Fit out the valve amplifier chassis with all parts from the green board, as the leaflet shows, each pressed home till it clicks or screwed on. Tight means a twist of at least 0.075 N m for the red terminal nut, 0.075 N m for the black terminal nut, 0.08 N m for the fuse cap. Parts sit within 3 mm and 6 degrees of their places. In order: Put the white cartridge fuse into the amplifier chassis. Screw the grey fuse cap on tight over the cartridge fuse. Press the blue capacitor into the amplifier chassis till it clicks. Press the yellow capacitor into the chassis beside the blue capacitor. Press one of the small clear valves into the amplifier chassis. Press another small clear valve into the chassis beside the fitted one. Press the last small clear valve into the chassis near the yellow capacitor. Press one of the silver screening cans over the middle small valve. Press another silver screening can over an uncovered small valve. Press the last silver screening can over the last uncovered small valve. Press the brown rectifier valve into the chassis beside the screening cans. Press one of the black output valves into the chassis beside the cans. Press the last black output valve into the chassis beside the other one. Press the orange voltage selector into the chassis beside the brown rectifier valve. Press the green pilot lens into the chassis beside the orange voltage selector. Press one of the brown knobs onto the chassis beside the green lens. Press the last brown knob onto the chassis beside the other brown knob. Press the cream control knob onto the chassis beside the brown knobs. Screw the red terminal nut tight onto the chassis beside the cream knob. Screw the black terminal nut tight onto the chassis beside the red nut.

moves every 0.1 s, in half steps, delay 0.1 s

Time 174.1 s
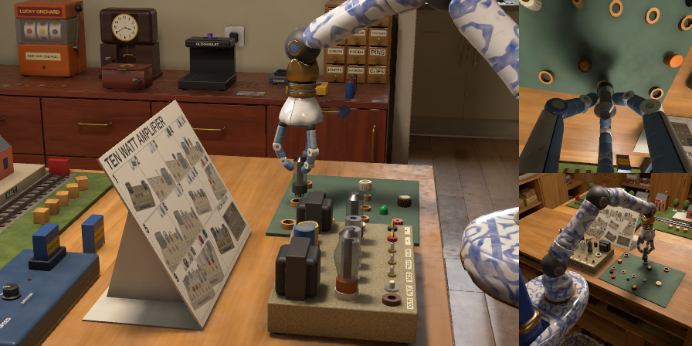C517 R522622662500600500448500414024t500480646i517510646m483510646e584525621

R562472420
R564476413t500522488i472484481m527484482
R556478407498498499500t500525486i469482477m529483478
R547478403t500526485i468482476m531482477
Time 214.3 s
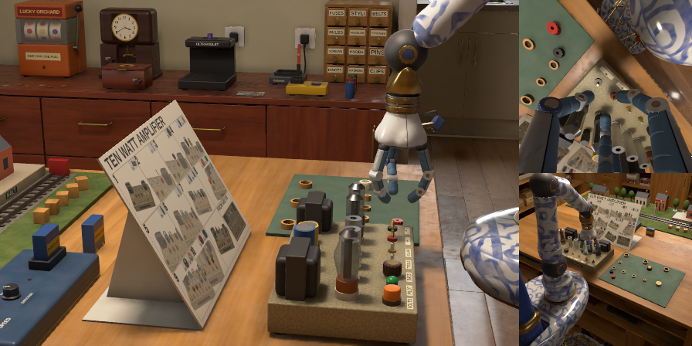C517 R561617599500600499508499400038t500473646i524513646m477513646e624502591

R492524609502504500500
R486524608502504500500
R476524608504504499500
R469524604504504499500
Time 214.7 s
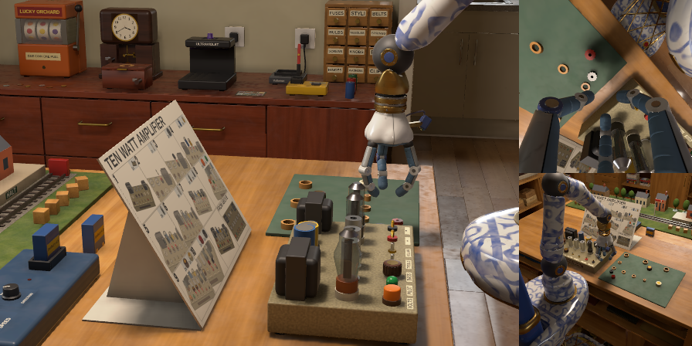C517 R558622622500600499505499400038t500473646i524513646m477513646e614505600

R460524602502504501500
R454524601502504501500
R449524598502504501500
R446524597502504501500
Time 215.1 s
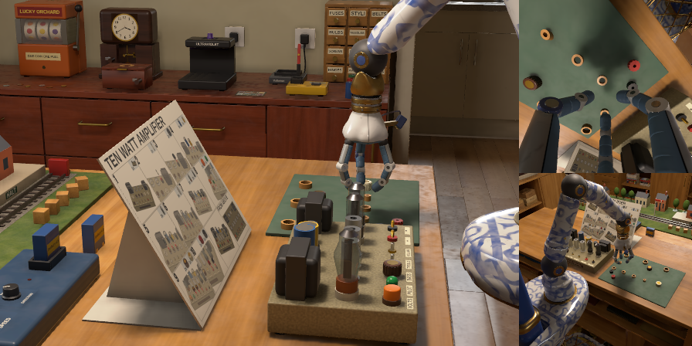C517 R550626641500600499503499400038t500473646i524513646m477513646e604509609

R444524597502504501500
R445522593502504500500
R447522588502504501500
R451520579502504501500
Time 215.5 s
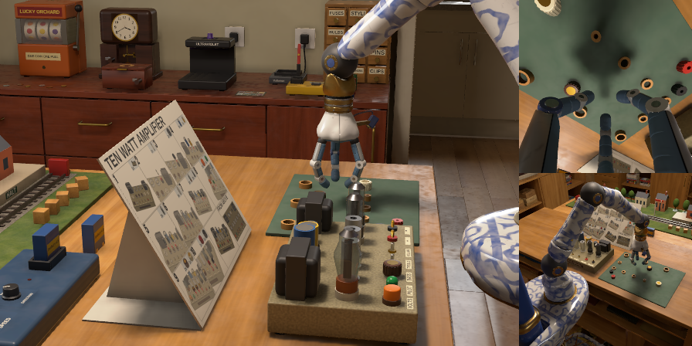C517 R537632664501600499499499400038t500473646i524513646m477513646e591522624

R464516558
R477510534502502501500
R490504517
R496502507
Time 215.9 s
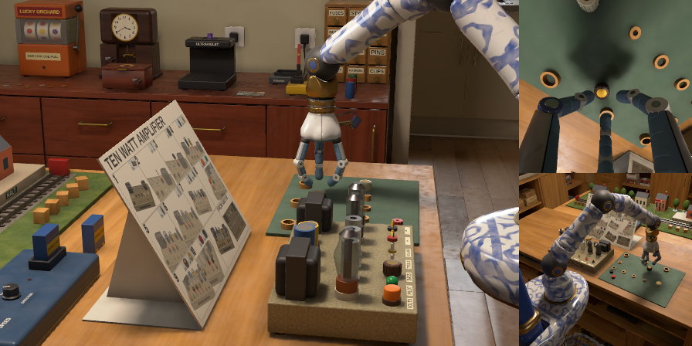C517 R532634672500600499498499400038t500473646i524513646m477513646e586528629

R499502502
hold
hold
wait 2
R501520504
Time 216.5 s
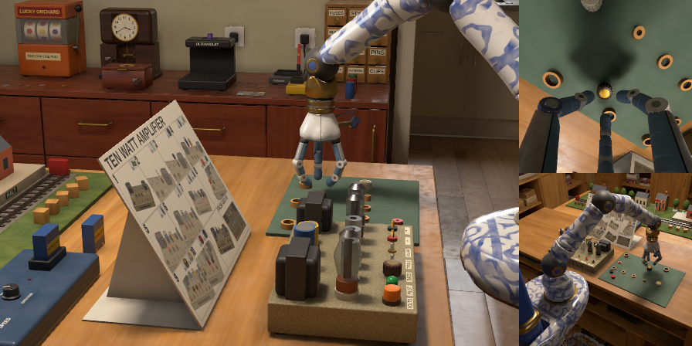C517 R532634673500600500498500400038t500473646i524513646m477513646e586528629

R503540505
R501542504
R502532500t500502500i498499500m502499500
R500518500t500504500i496498500m504498500
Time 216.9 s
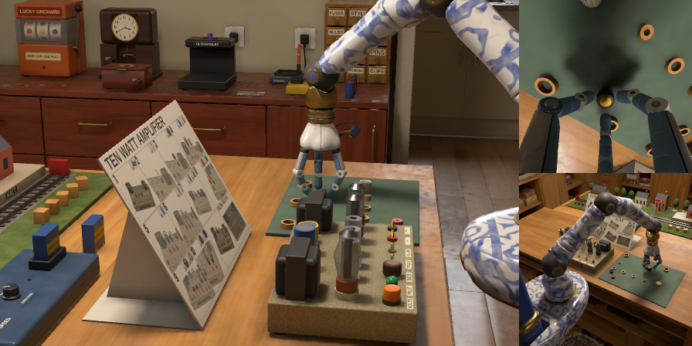C517 R532642674500600500498500400038t500473646i524513646m477513647e584532632

Ri496498500m504497500
Rt500504500i496498500m504497500
R500500500t500504500i496498500m504497500
Rt500504500i496498500m504498500
